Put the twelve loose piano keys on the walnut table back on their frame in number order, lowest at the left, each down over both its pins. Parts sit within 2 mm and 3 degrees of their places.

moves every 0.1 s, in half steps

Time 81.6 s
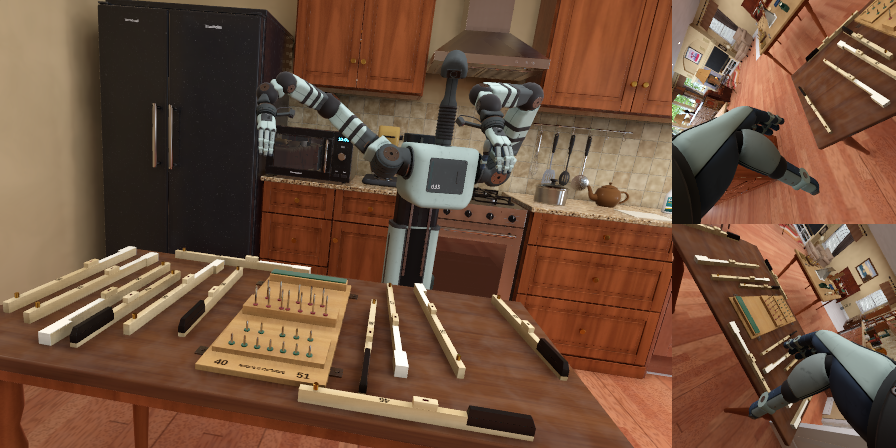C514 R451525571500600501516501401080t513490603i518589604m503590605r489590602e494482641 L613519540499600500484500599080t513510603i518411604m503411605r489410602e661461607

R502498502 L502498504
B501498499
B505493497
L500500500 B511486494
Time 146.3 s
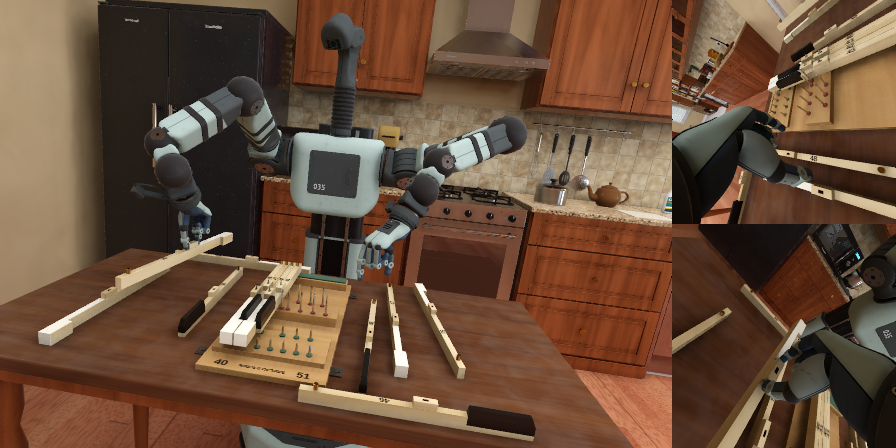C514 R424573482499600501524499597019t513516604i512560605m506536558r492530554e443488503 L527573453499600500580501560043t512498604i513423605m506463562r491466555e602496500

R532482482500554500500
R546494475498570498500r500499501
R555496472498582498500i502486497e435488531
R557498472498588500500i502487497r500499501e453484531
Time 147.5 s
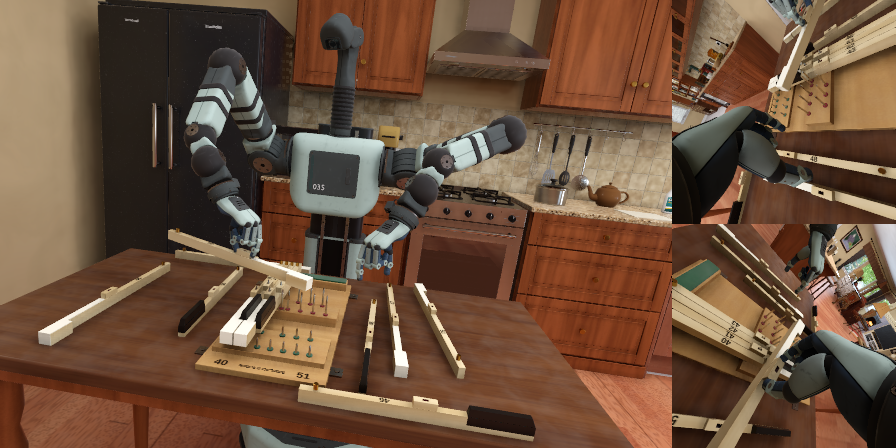C514 R457571463499600501589502455018t513518604i512561606m506536558r492528556e432471520 L527574453499600500580500560043t512498604i513423605m506463562r491466555e602496500

R557498470500590502500
R559500470500590502500
R557500470500588502500
R553500472498582502500e598504498
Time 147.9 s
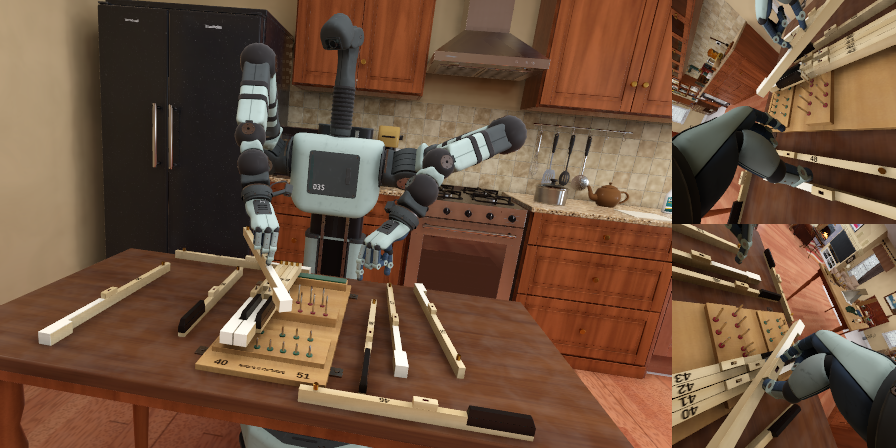C514 R470571456498600503541503409018t513518604i512561606m506536558r492528556e453467521 L527574453499600500580500560043t512498604i513423605m506463562r491466555e602496500

R546502475498572500500e563514489
R534506482500556500500e538522480
R521512488500540500500e522524478
R510512495500524500500e510520479
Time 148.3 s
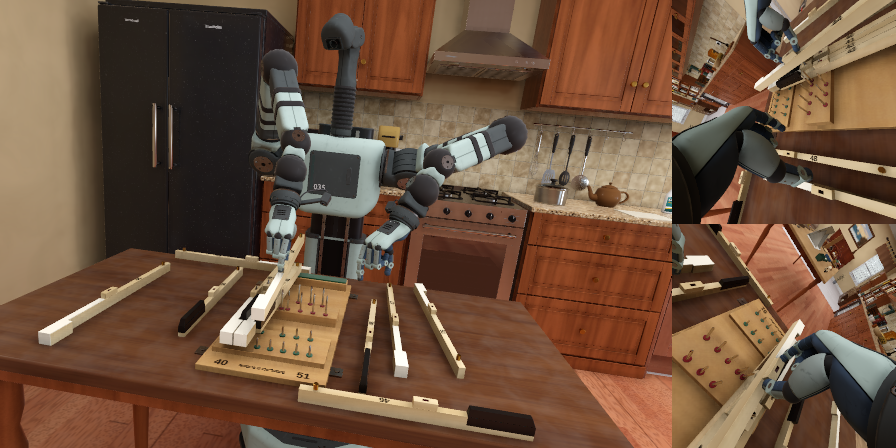C514 R480573451499600503491503400018t513518604i512561606m506536558r492528556e463471518 L527574453499600500580500560043t512498604i513423605m506463562r491466555e602496500

R504508500500510500500e500514484
hold
hold
R498498502
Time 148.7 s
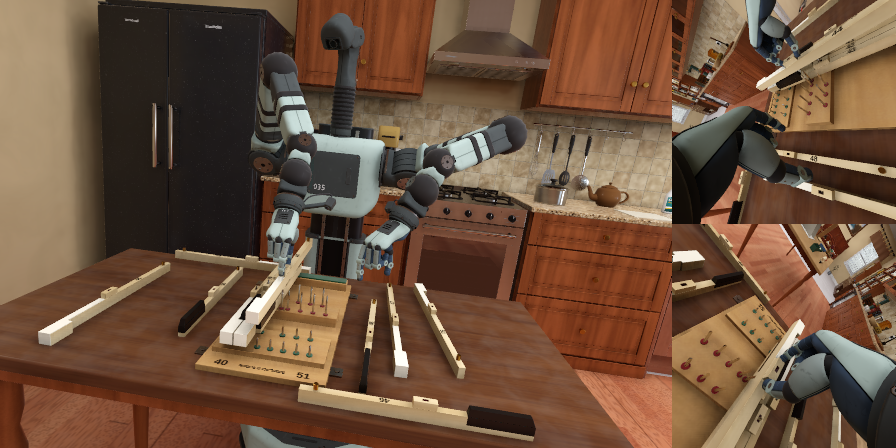C514 R481574450500600503486503401018t513518604i512561606m506536558r492528556e463472516 L527574453499600500580500560043t512498604i513423605m506463562r491466555e602496500

hold
hold
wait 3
R496504504498498498500
R496510504496496496500
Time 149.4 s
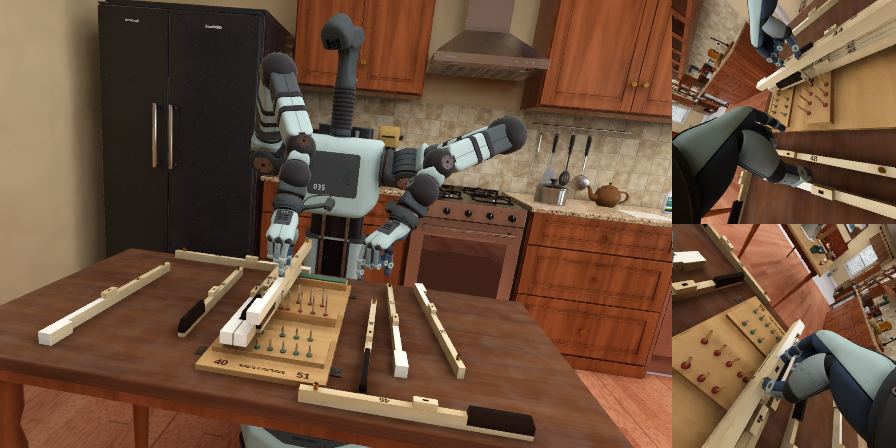C514 R481575450500600502487502401018t513518604i512561606m506536558r492528556e462472516 L527574453499600500580501560043t512498604i513423605m506463562r491466555e602496500

R496510504496496498500 L498498502
R494506505496496498500
R496510504
R498514502
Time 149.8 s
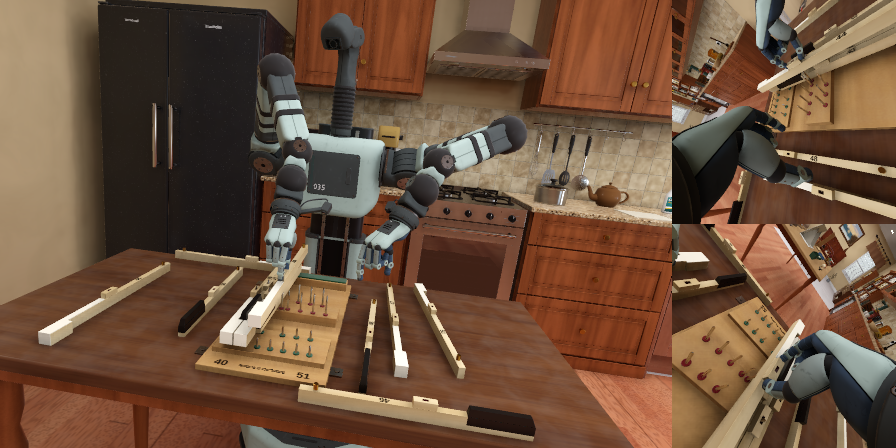C514 R480577451501600499490499401018t513518604i512561606m506536558r492528556e461473515 L527574453499600500580501560043t512498604i513423605m506463562r491466555e602496500

R500518502
R498516502
R498510502
hold
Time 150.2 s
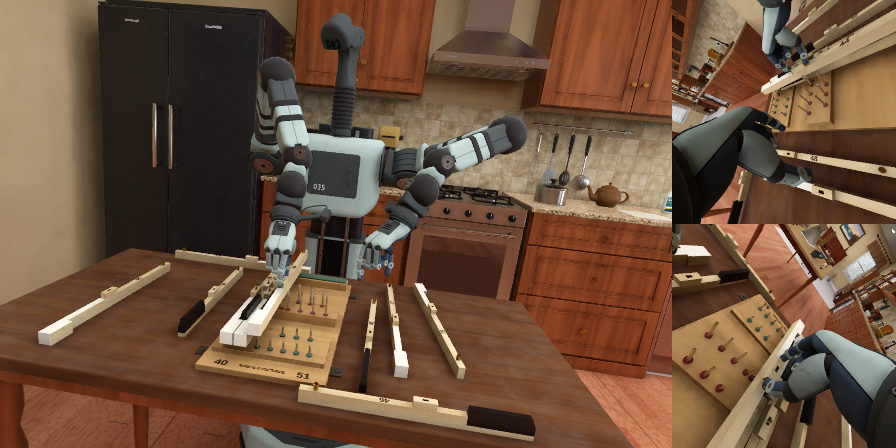C514 R480581450501600499490500401018t513518604i512561606m506536558r492528556e462475513 L527574453499600500580501560043t512498604i513423605m506463562r491466555e602496500

hold
hold
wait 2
R498502502
R498508502502500500500
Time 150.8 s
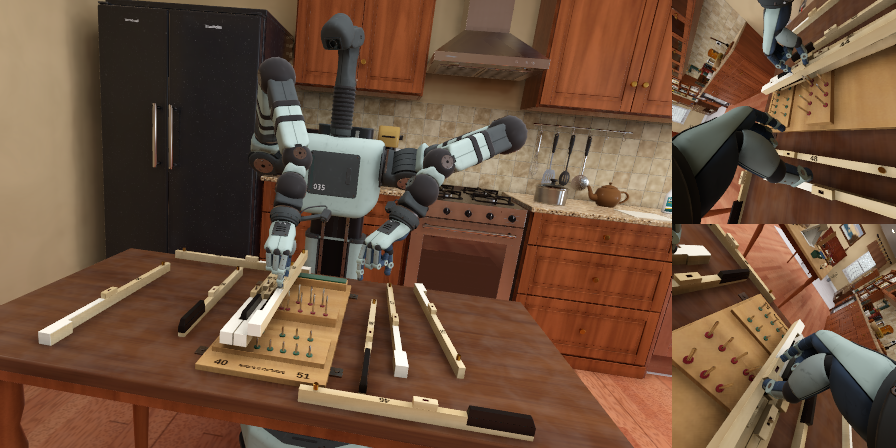C514 R480581451501600500490500401018t513518604i512561606m506536558r492528556e462476513 L527574453499600500580501560043t512498604i513423605m506463562r491466555e602496500

R498512502504500500500
R498514500
R498514502
R498514504500502498500e495514487
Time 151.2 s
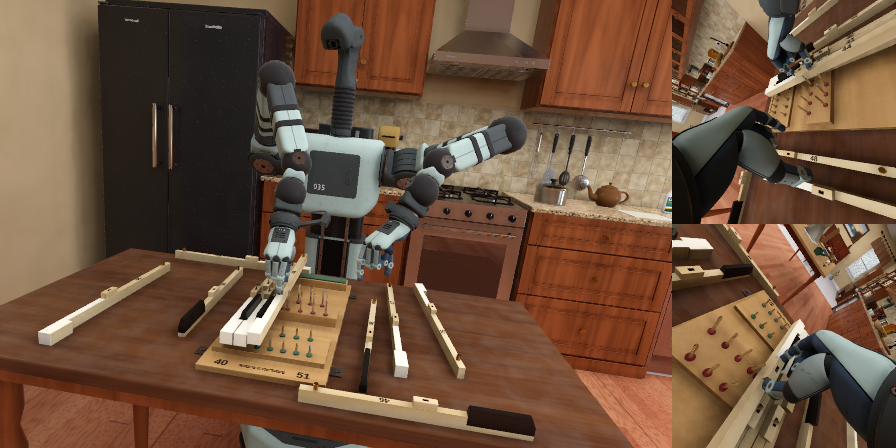C514 R480584450501600501490501401018t513518604i512561606m506536558r492528556e462478511 L527574453499600500580500560043t512498604i513423605m506463562r491466555e602496500

R498512504e488514485
R498512504496500500500e488516485
R498512504494500501500e493516487
R498506504496500500500e495510492
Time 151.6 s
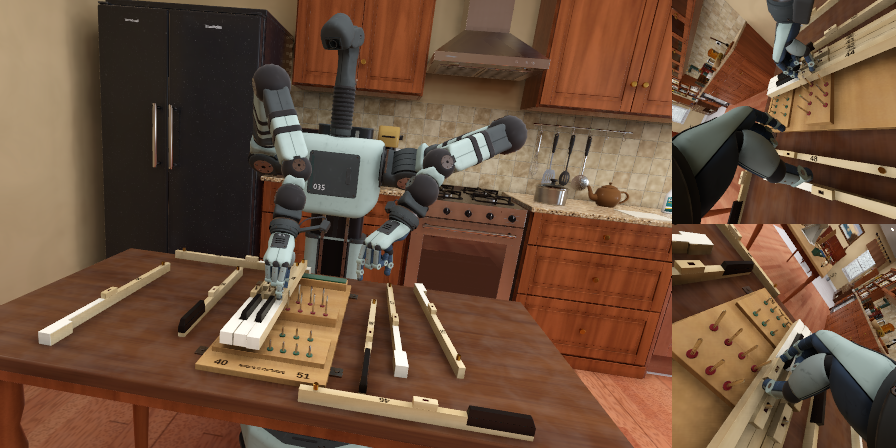C514 R480587451502600499489499401018t513518604i512561606m506536558r492528556e460480508 L527574453499600500580500560043t512498604i513423605m506463562r491466555e602496500

hold
R498498502
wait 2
R498500502t501507499i501493499
Rt500501500i500499500
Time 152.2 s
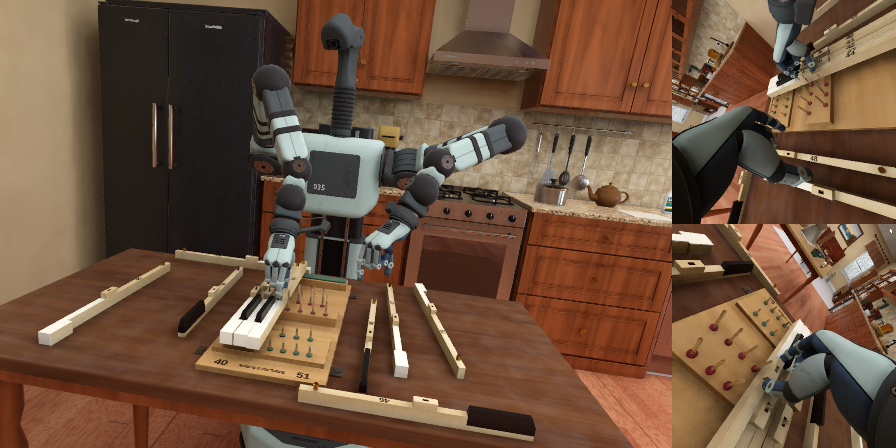C514 R480588451502600498489498401018t513518604i512561606m506536558r492528556e460481508 L527574453499600500580501560043t512498604i513423605m506463562r491466555e602496500

Rt500499500i500501500
R498494502
R498476502t500499500i500501500
R496458502t500499500i500501500
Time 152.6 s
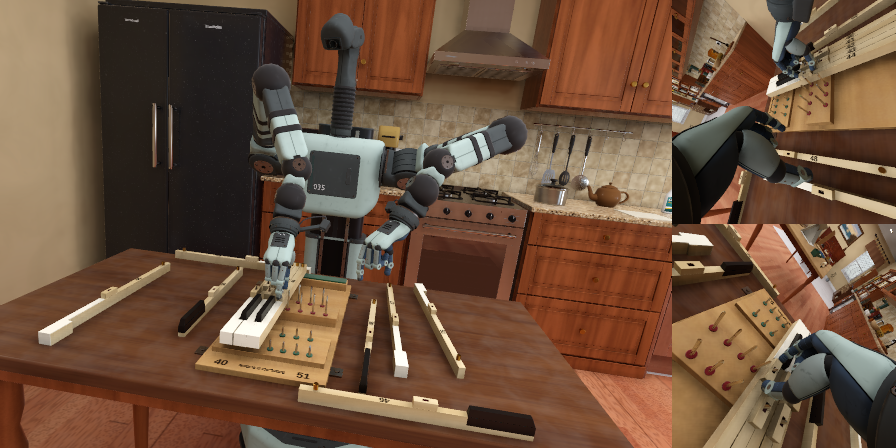C514 R480586451502600498489499401021t513516604i512563606m506536558r492528556e460479509 L527574453499600500580500560043t512498604i513423605m506463562r491466555e602496500

R484452504t500495500i500505500m500500501r500501500
R466456506t499492500i500508499m500500503r500503500
R434474505t499489500i500510499r500504500
R404492506t499488500i500510499m500500503r500504500
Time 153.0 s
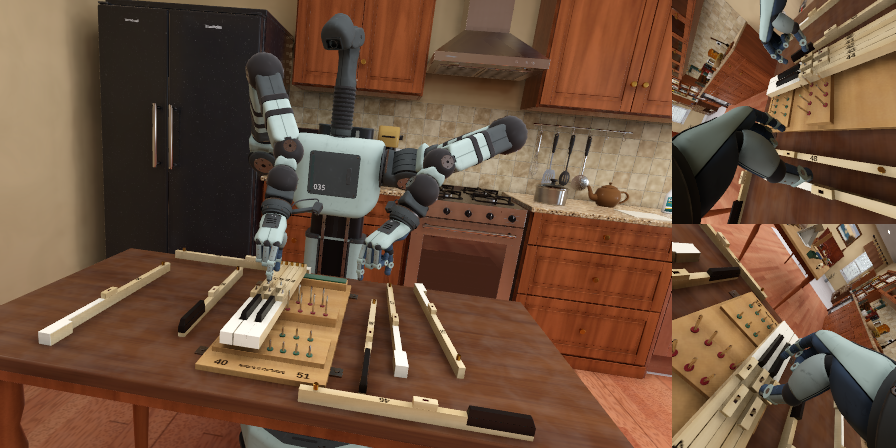C514 R473577451501600498489498401032t513509604i512571605m506536560r492531556e452473514 L528573453499600500580501560043t512498604i513423605m506463562r491466555e602496500

R380500507502502500500t500492500
R366498508t500496500
R362498509500502502500
R362500509500502502500m500500501r500501500
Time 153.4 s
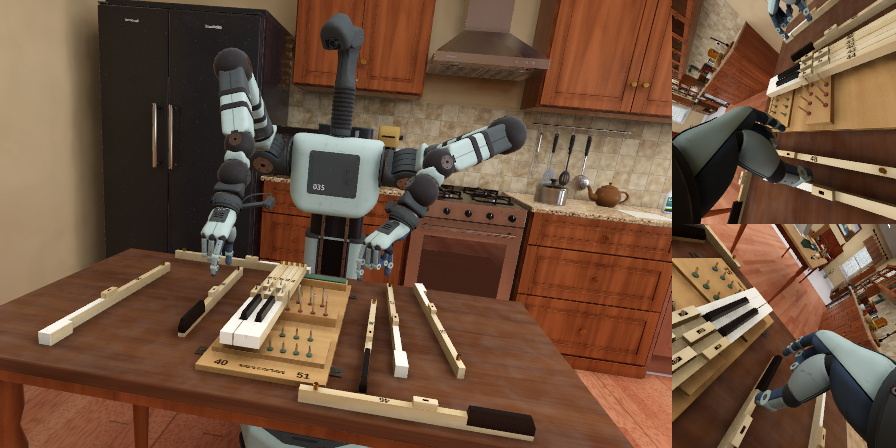C514 R444577452501600499488499401043t512501604i512577605m506536562r492533556e432472519 L527574453499600500580500560043t512498604i513423605m506463562r491466555e602496500

R362500509
R362500509500502500500
R362498507
R364500507502502502500
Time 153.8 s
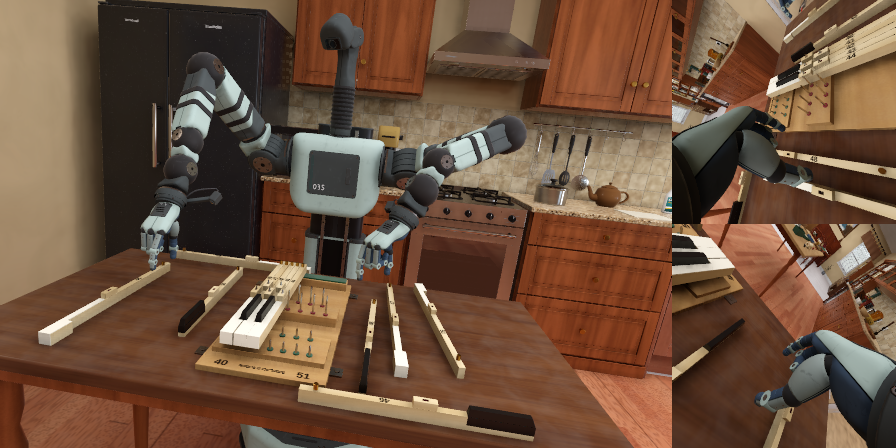C514 R414577454501600499486499401043t512501604i512577605m506536562r492534556e414476526 L527573453499600500580501560043t512498604i513423605m506463562r491466555e602496500

R378504507
R398512507500502500500
R430538505
R458560504
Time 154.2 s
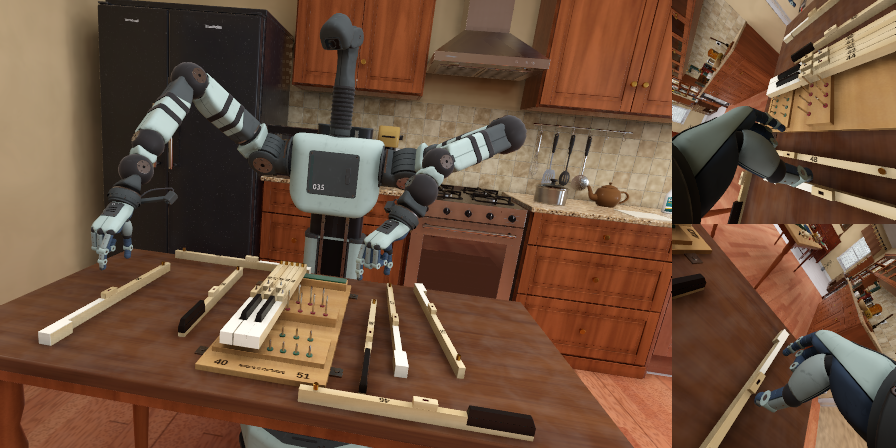C514 R391581455501600500485500401043t512501604i512577605m506536563r492534556e404483529 L527573453499600500580500560043t512498604i513423605m506463562r491466555e602496500

R482556502
R498540500
R502520502
hold
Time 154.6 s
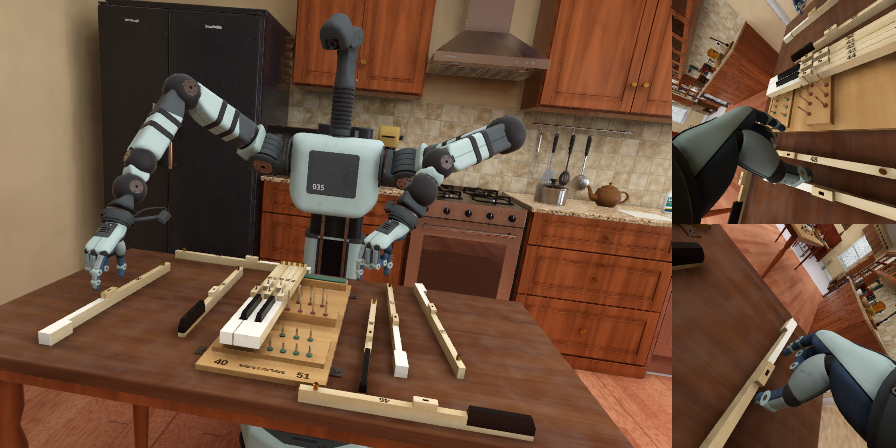C514 R389591455500600500485500401043t512501604i512577605m506536563r492534556e401489526 L527574453499600500580500560043t512498604i513423605m506463562r491466555e602496500

hold
hold
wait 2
R502498502
R504498502
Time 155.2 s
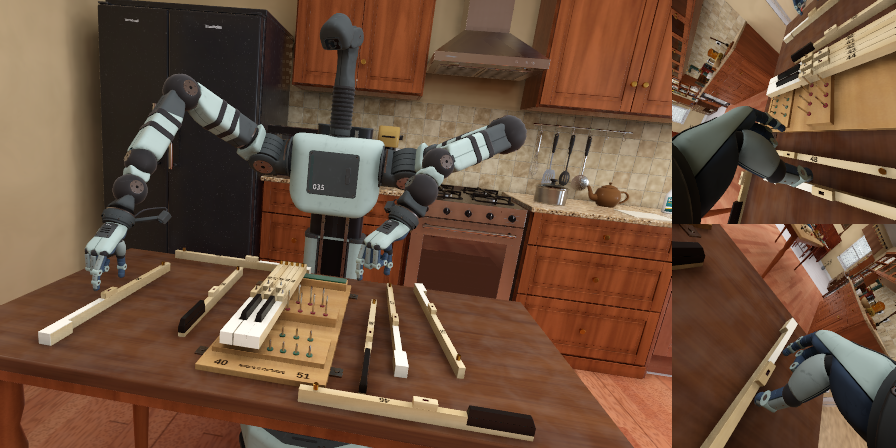C514 R389591455500600500485500401043t512501604i512577605m506536563r492534556e401489526 L527573453499600500580500560043t512498604i513423605m506463562r491466555e602496500

hold
hold
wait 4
R500504500500500502500t500504500i500495500
R498512500t500507500i500491500
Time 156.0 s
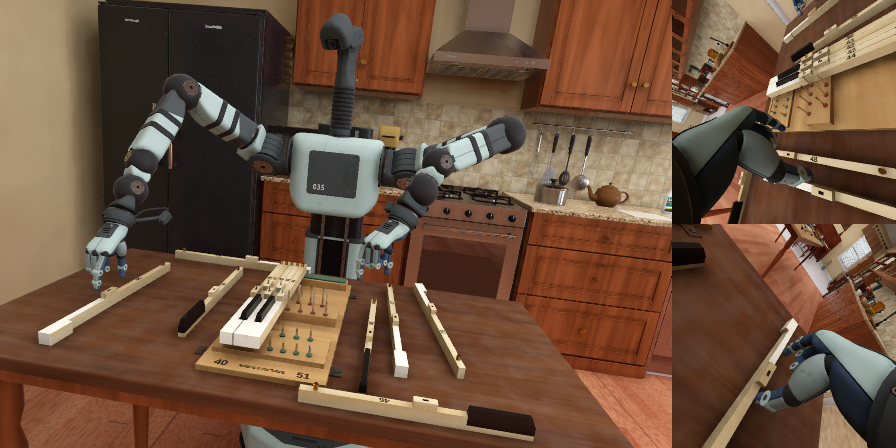C514 R389591455500600500485500401043t512501604i512577605m506536563r492534556e402490525 L527573453499600500580500560043t512498604i513423605m506463562r491466555e602496500

R498518500498500502500t500510500i500489500
R500522502t500511500i500489500
R500518502t500510500i500495500
R500512502t500508500i500495500
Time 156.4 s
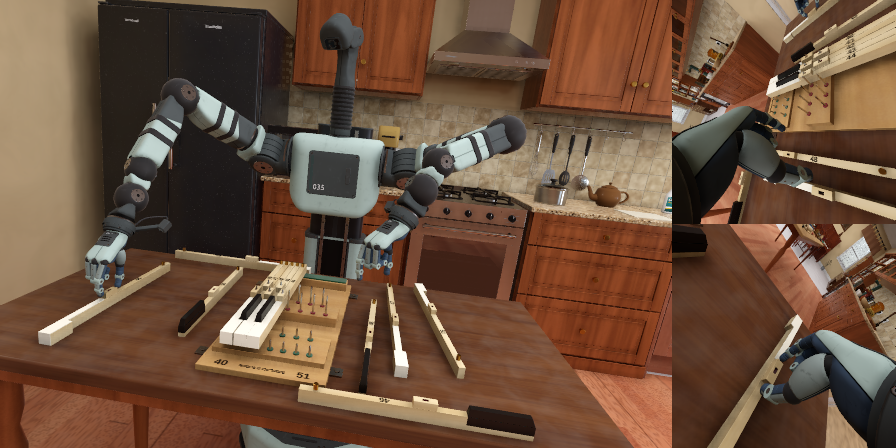C514 R389596454499600500485500401024t512514604i512564605m506536563r492534556e401493523 L527573453499600500580500560043t512498604i513423605m506463562r491466555e602496500

Rt500501500
Rt500498500i500499500
Rt501504499i501495499m500500499r500500499
Rt501512498i502488498m500500497r500500497
Rt501516497i502484497
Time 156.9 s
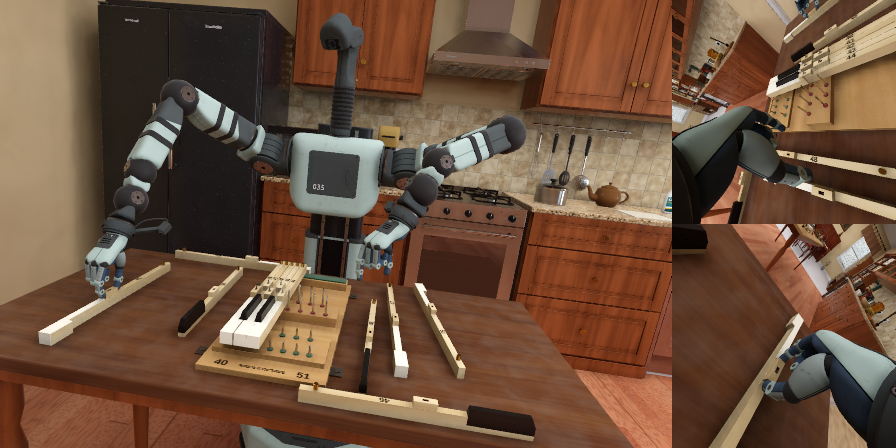C514 R389597454499600500485499401020t512516604i513561605m506536561r492534555e401493523 L527573453499600500580500560043t512498604i513423605m506463562r491466555e602496500

Rt501515497m500500497
Rt501517496i502484496m500500498r500497499
hold
hold
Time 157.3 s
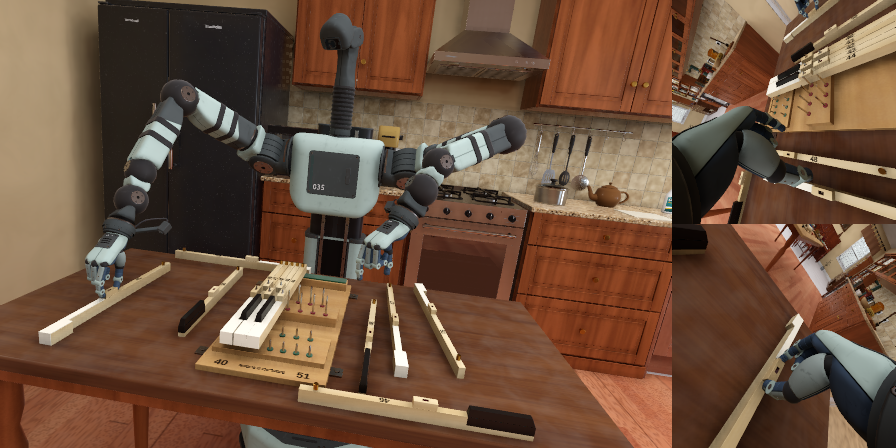C514 R389597454499600499485499401018t512517604i513560605m506536558r492532553e401493523 L527573453499600500580500560043t512498604i513423605m506463562r491466555e602496500

Rr500498501
hold
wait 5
R502482502
R502458502e503476514
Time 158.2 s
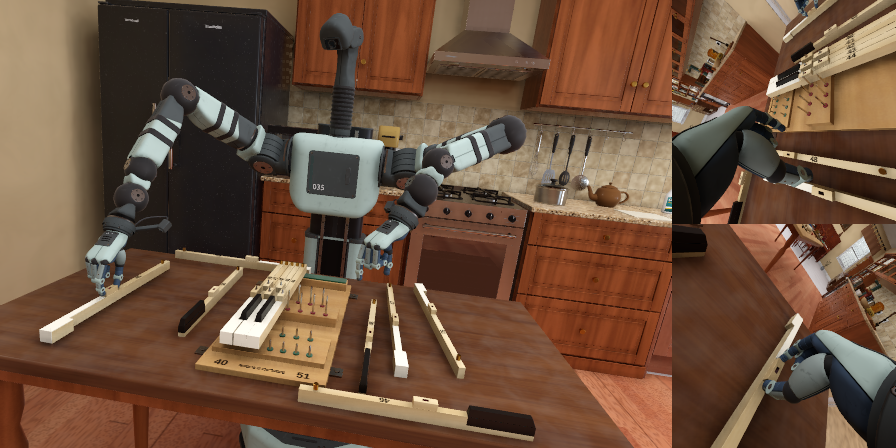C514 R389594454499600500485499401018t512517604i513560605m506536558r492530554e401492524 L527574453500600500580500560043t512498604i513423605m506463562r491466555e602496500

R502422500e511454527
R506398501e520440536
R522400502e527442531
R542424501502500500500e532452519
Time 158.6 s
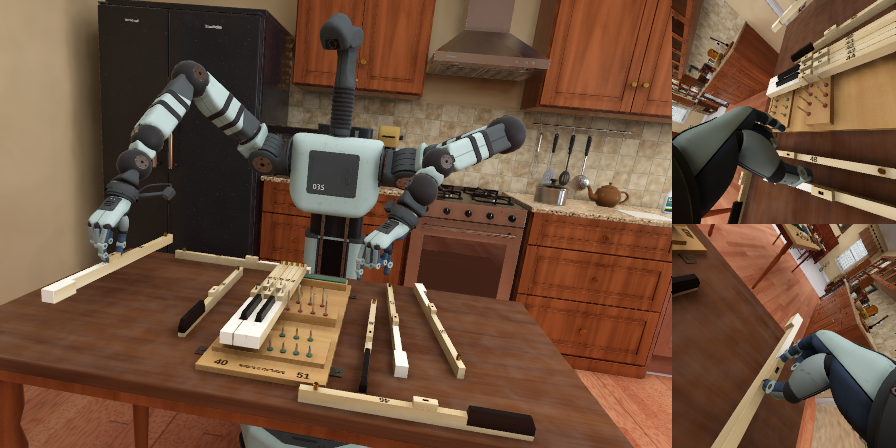C514 R392575454499600499485499401018t512517604i513560605m506536558r492530554e405481531 L527573454499600500580500560043t512498604i513423605m506463562r491466555e602496500

R568456497e536466500
R590484496
R612496496502500500500
R630498496
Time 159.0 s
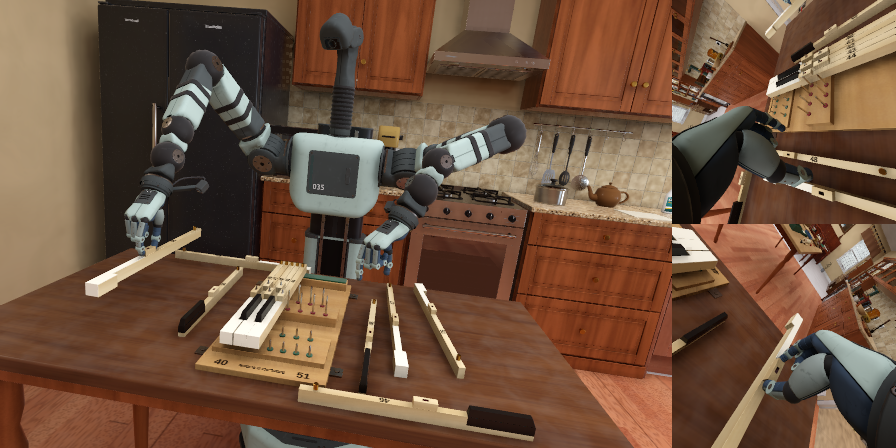C514 R413571453499600501485500401018t512517604i513560605m506536558r492530554e414473530 L527574453500600500580500560043t512498604i513423605m506463562r491466555e602496500

R636498495502500500500
R636498495
R636498495502498498500
R636498495
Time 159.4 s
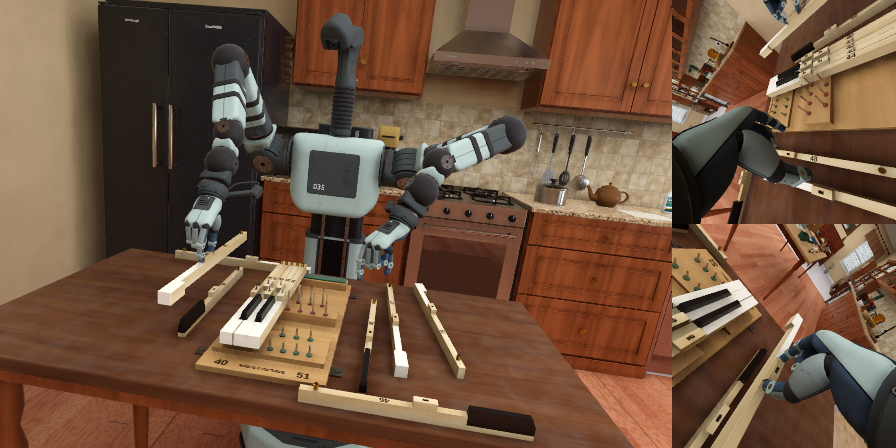C514 R440571452499600501486501401018t512517604i513560605m506536558r492530554e432469522 L527574453499600500580500560043t512498604i513423605m506463562r491466555e602496500

R634498496
R634498496502500500500
R626498497
R610502498
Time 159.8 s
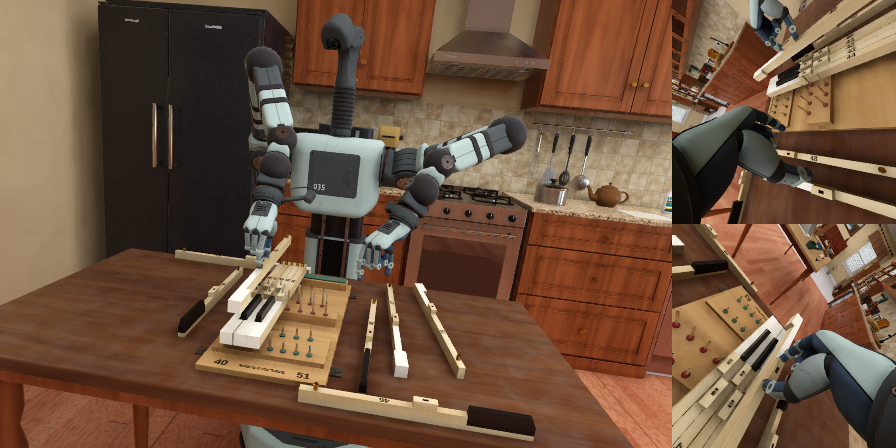C514 R473571450500600502486502401018t512517604i513560605m506536558r492530554e453470518 L527574453499600500580500560043t512498604i513423605m506463562r491466555e602496500

R584508499
R558512500
R530512499
R512508501500498498500
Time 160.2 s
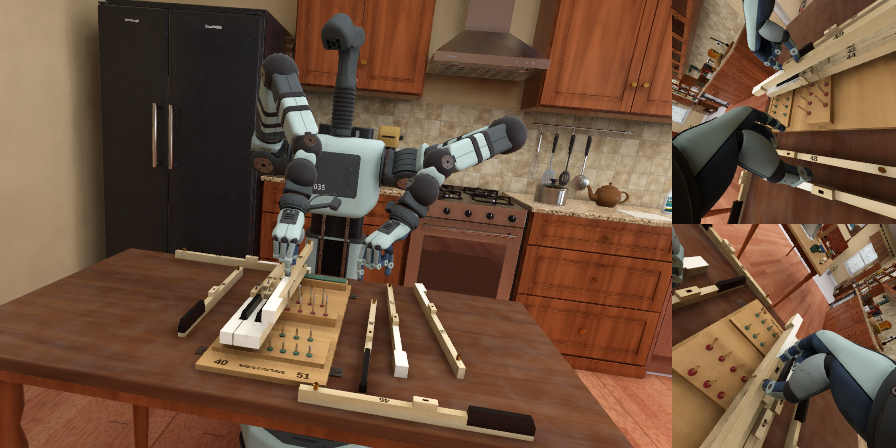C514 R484574450500600503486502401018t512517604i513560605m506536558r492530554e463473516 L527574453499600500580501560043t512498604i513423605m506463562r491466555e602496500

hold
R498500502
hold
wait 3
R496498504
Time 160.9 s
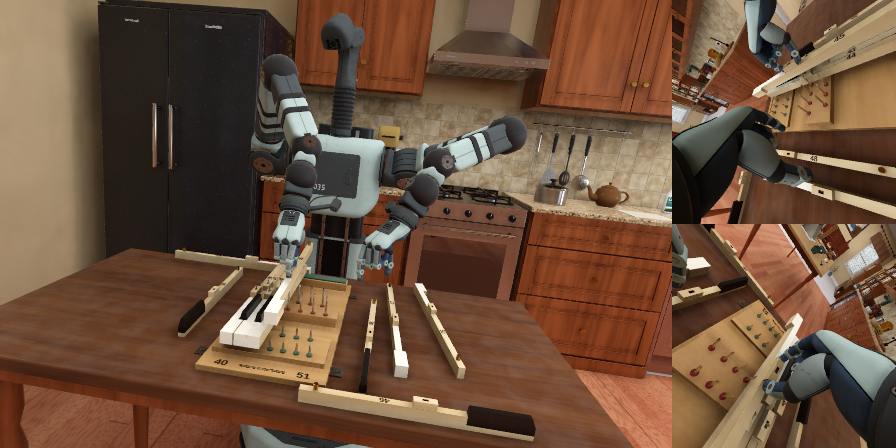C514 R484575450500600503487503401018t512517604i513560605m506536558r492530554e463473515 L527574453499600500580501560043t512498604i513423605m506463562r491466555e602496500

hold
R496498502500502500500
hold
hold
hold
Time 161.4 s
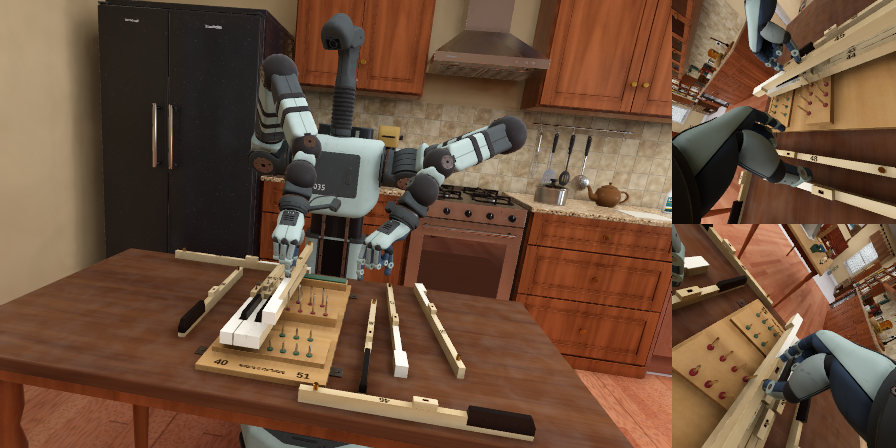C514 R484575450500600503486503401018t512517604i513560605m506536558r492530554e463473515 L527574453499600500580501560043t512498604i513423605m506463562r491466555e602496500

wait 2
R498504502
R498510502502500498500
R498514500
R498516500
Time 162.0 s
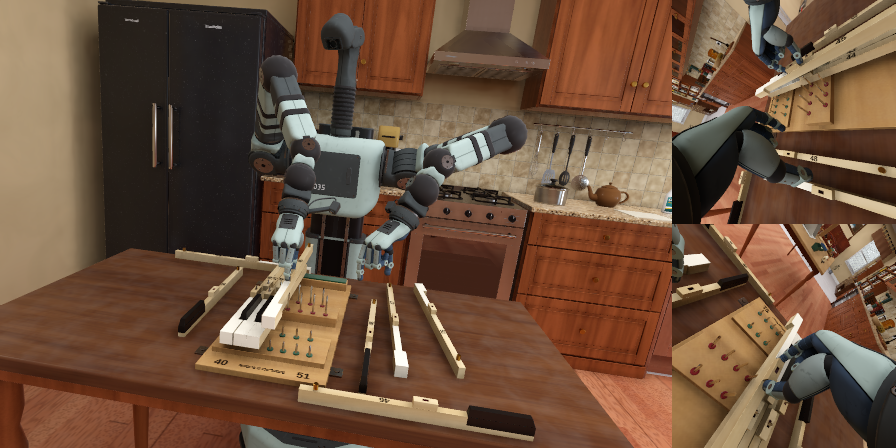C514 R484576450501600503486503401018t512517604i513560605m506536558r492530554e463475514 L527574453499600500580501560043t512498604i513423605m506463562r491466555e602496500

R498518502
R500516504
R500508502
R498502502
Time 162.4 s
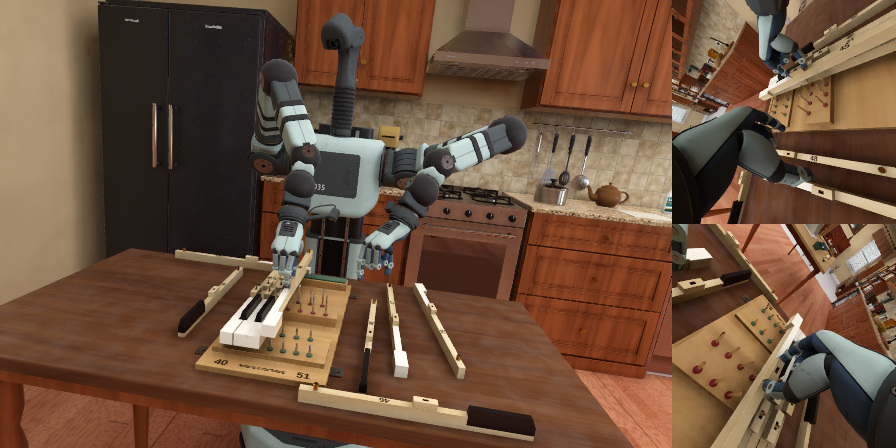C514 R484580450501600503486503401018t512517604i513560605m506536558r492530554e463477512 L527574453499600500580500560043t512498604i513423605m506463562r491466555e602496500

hold
hold
hold
R498506502
R498514500502500500500
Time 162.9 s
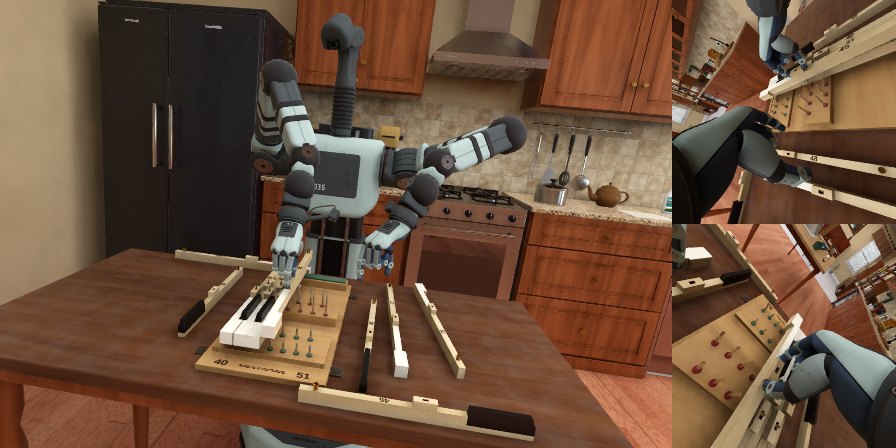C514 R484581450501600503486504401018t512517604i513560605m506536558r492530554e464477512 L527573453499600500580501560043t512498604i513423605m506463562r491466555e602496500

R498516500e490516483
R498514502502502498500e484516484
R496514502500502498500e486516485
R498512502498500500500e491516487
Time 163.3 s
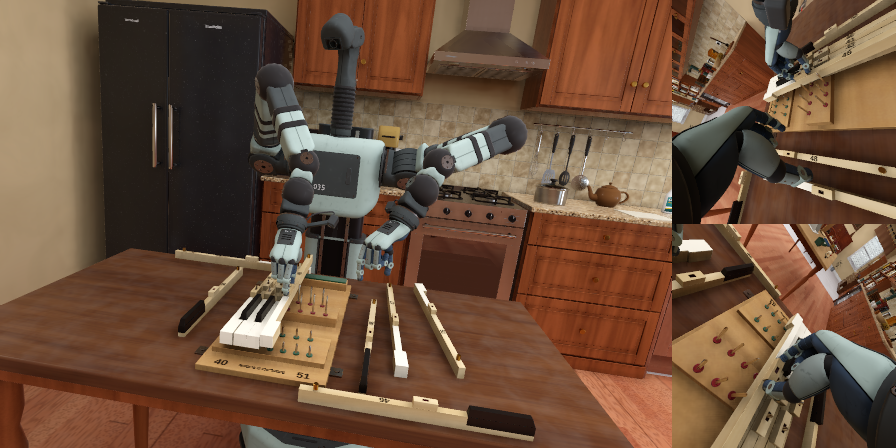C514 R484584450502600505485505401018t512517604i513560605m506536558r492530554e461480509 L527574453499600500580500560043t512498604i513423605m506463562r491466555e602496500

R498512504496500500500e497514488
R498510504494500501500e503510492
R498506504
hold
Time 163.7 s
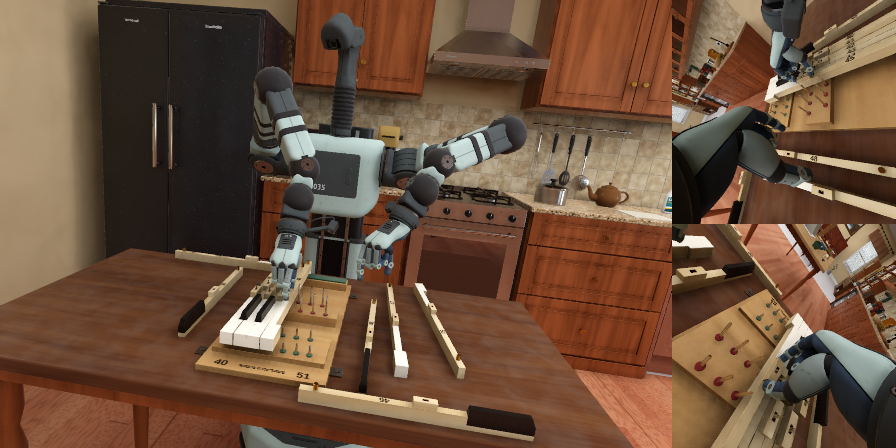C514 R484587450501600502485502401018t512517604i513560605m506536558r492530554e461482507 L527573453499600500580501560043t512498604i513423605m506463562r491466555e602496500

hold
hold
R498500502t501508498i501492498r500499501 L504498496500490498500
Rt499500500i500499500r500500501 L510498485500474498500
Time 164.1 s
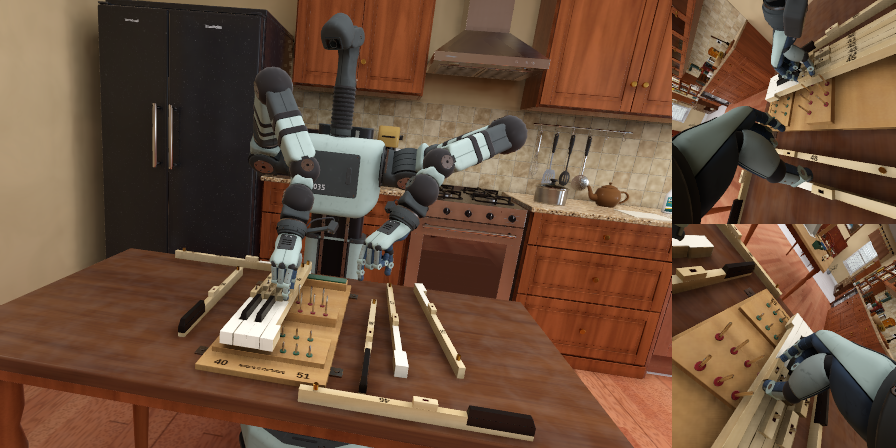C514 R484587450501600501485502401019t512517604i513560605m506536558r492530554e461482507 L528574453500600500578500562043t512498604i513423605m506463562r491466555e602496500

Rt500499500i500501500r500500499 L519498470500452500500
R498494502r500501499 L528498457500430500500
R498480502t501500500i500501500 L536498444500414498500
R496464502500498500500t500499500i500501500 L540498437498404498500e432480465
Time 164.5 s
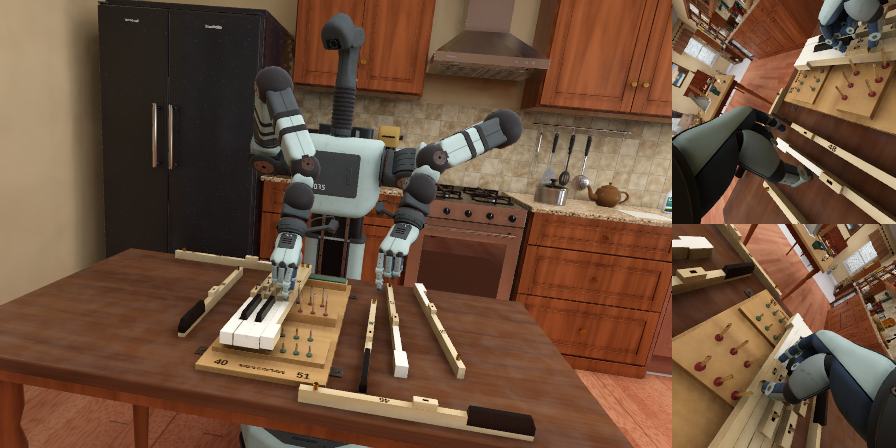C514 R484586450501600501485502401021t512515604i513562605m506536558r492530553e461481508 L534574443500600501540499592043t512498604i513423605m506463562r491466555e596492498

R487454505500494500500t500496500i500505500m500500501r500501501 L541498435498398498500e415486459
R475450507500486500500t500492500i500509500m500500502r500502501 L541498435498396498500e403494454
R449464510500470500500t500490500i500511500m500500503r500503502 L541498433498396498500
R423482512498456500500t501490500i500511500m500500503 L539498435500398498500
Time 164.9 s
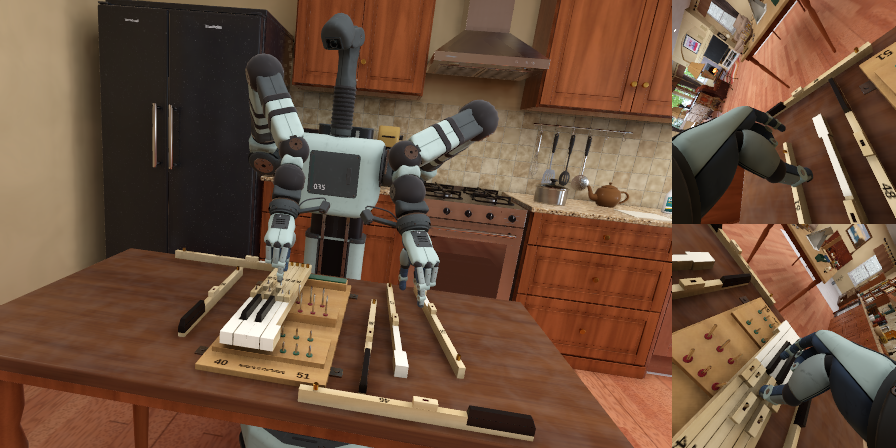C514 R478576451501600501498501400032t512508604i513570605m506536560r492532555e452474513 L544573428499600500464500593043t512498604i513423605m506463562r491466555e577490489

R407492516498448500500t500493500 L536500442502406498500e382522466
R399492517498444500500 L535500448500412498500e373528475
R411492516498448500500 L530496457498426498500e381540481
R437494513498462500500 L521496470498446498500e408550486
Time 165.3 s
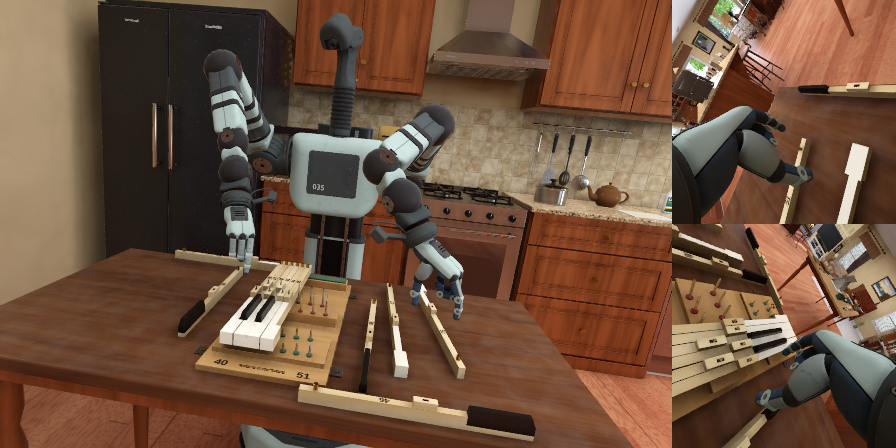C514 R459575453500600500532500405042t512501604i513577605m506536562r492533556e427474520 L551574417500600501417499556043t512498604i513423605m506463562r491466555e552496483

R455494511500470500500 L522498476500458498500e423562490
R459494508500474502500 L526502477500462500500e428582488
R460496506500476502500 L520500478498464500500e435602491
R466496506500480500500 L510498481498470500500e455600497
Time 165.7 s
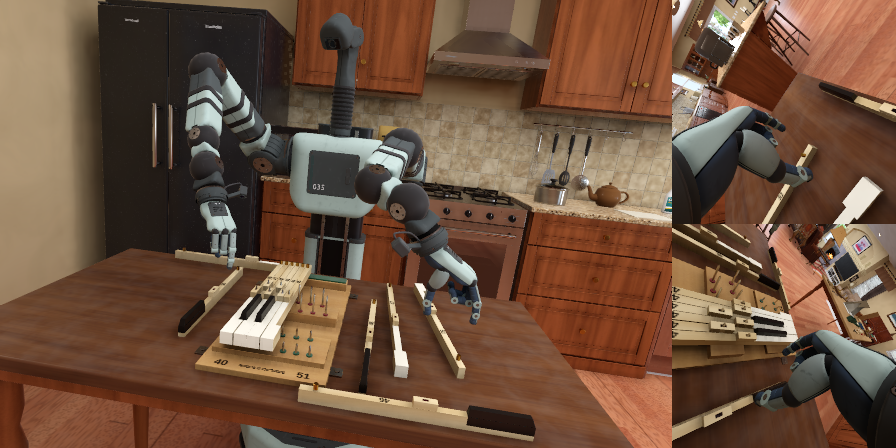C514 R448574455500600500553500415043t512501604i513577605m506536562r492533556e417476524 L555574411500600501403500526043t512498604i513423605m506463562r491466555e536512481

R474496505500486500500 L503496488498480500500e477574496
L504496500
R500498504
hold
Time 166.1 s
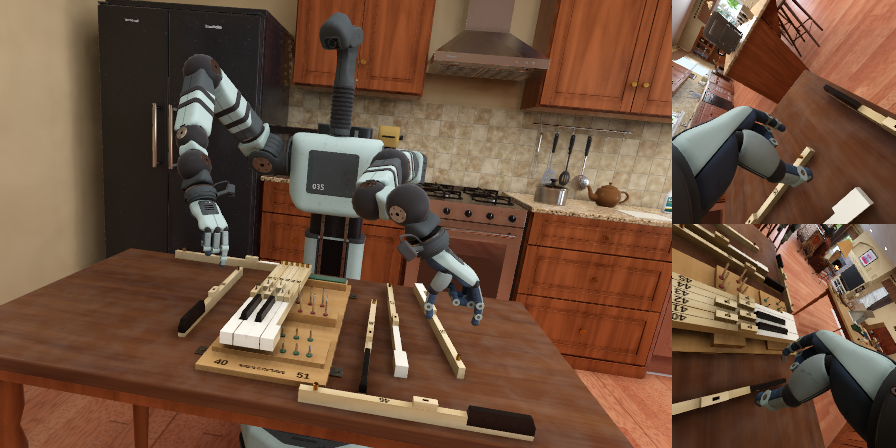C514 R444574456500600500560500420043t512501604i513577605m506536562r492533556e415477525 L555573408500600500401500514043t512498604i513423605m506463562r491466555e533521480

hold
hold
hold
R504500502 L505498508
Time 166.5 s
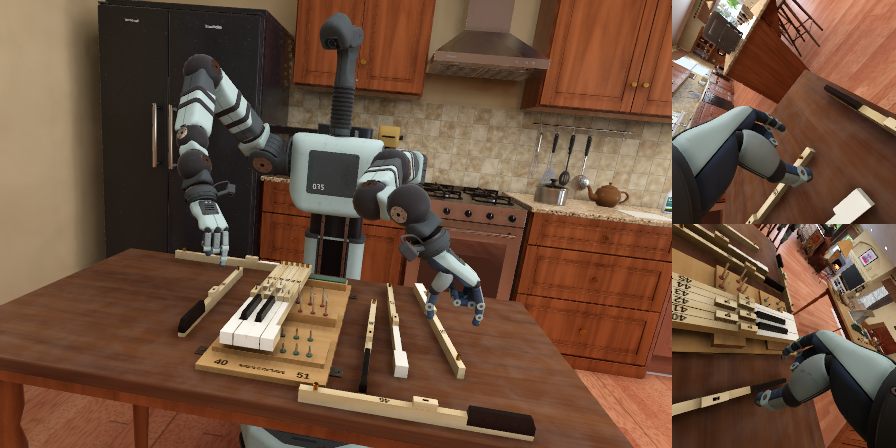C514 R444574455500600500560500420043t512501604i513577605m506536562r492533556e415477525 L556574408500600500401500514043t512498604i513423605m506463562r491466555e534521480

R506500501
R504498502
hold
L503500506
hold
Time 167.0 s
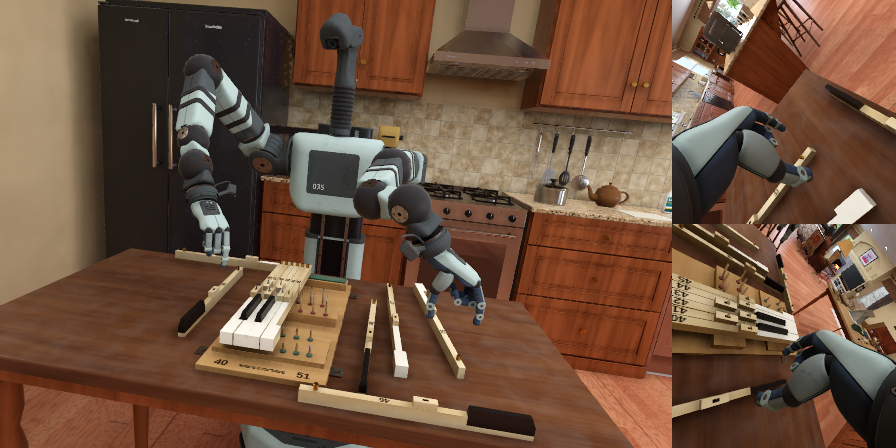C514 R444574455500600500560500420043t512501604i513577605m506536562r492533556e415477524 L556573408500600500401500514043t512498604i513423605m506463562r491466555e534521480

B504498500
B514494500
B526490500
B535487500
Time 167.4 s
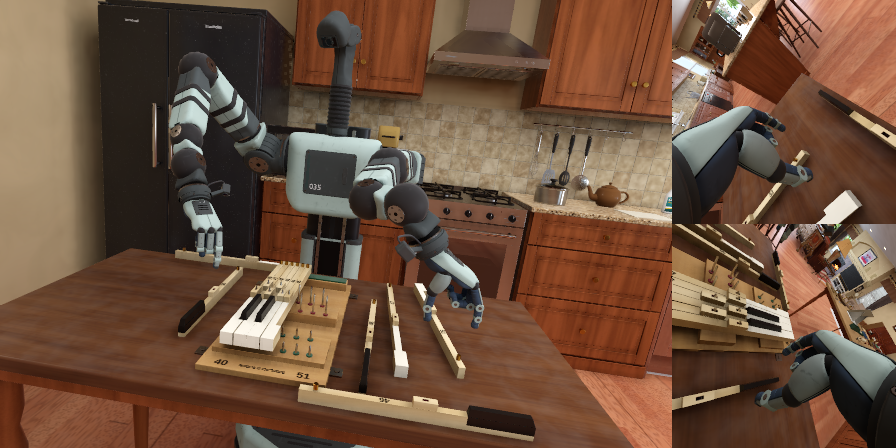C514 R441573449500600500560500420043t512501604i513577605m506536562r492533556e412477519 L553573402500600500401500514043t512498604i513423605m506463562r491466555e531521475

B540484500
B541484500
B537485500
B529488500
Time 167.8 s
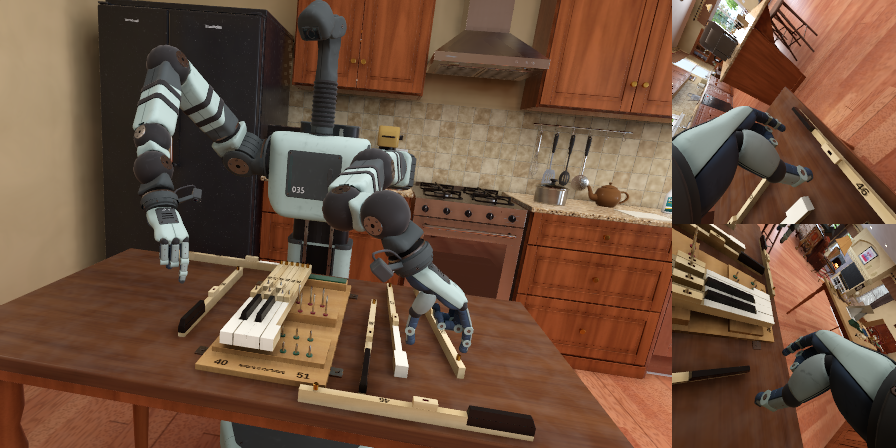C514 R431574432500600501560500420043t512501604i513577605m506536562r492533556e403477503 L542574384500600500401500514043t512498604i513423605m506463562r491466555e521521459

B517493500
hold
hold
hold
